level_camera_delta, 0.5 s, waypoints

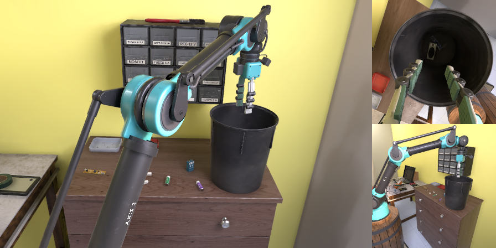R 218 376 987, 2 100 6, 32 5 -95, 51. Camera 680, 2 42 91, 100 -4 0

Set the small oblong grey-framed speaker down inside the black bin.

R498444495503500498500
